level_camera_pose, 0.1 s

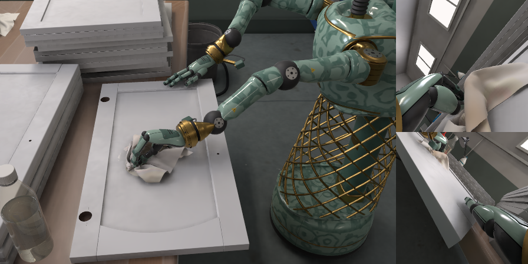R -22 662 1041, -28 95 -15, -84 -32 -44, 25, tips 47 87 62, 22 120 81, 3 129 85. L -141 612 665, -64 70 -31, 63 71 30, 0, tips 11 -33 105, 18 -39 105, 3 -40 106. Camera 642, 0 62 78, 100 0 0
R494665510472595485416468456025t500500500i500500500m500500500 L465653416436570469563571530000t500500500i500500500m500500500

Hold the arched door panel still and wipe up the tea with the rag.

R495667511474596486415471456010i500499501m500489510 L462654422435571472565570528000t507464480i495522486m501513492
